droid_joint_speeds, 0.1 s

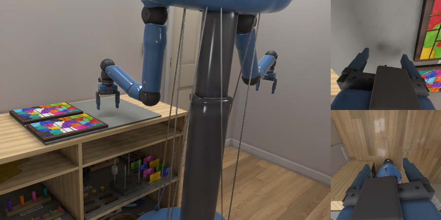R joints 52 30 84 0 -114 0, 403 -624 131, 0 0 -100, -78 -62 0, 94. L joints 36 -5 120 0 -115 155, 326 397 62, 0 0 -100, -19 98 0, 94. Torso joints 727. Base. Camera -1180 497 532, 92 -26 -30, -25 -97 6

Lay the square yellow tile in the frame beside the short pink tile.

done
